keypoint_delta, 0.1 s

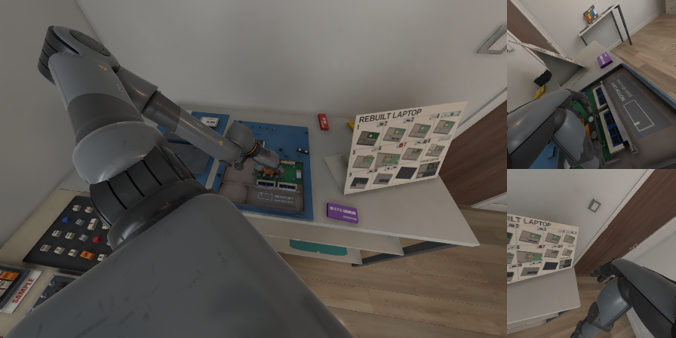R 555 231 109, 0 100 0, 74 0 68, 96, tips 17 -13 122, 29 106 123, 6 107 125, -18 107 121. L 57 563 370, 1 100 -1, -100 1 -1, 32, tips 17 -13 111, 27 -80 113, 6 -45 64, -14 -43 56. Base. Head 48 55. Camera 604, 0 82 58, 100 0 0

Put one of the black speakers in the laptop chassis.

R500500500 L503502504513500498482501497t501492499i499509499m500500500r500500500 B500500500 E500500
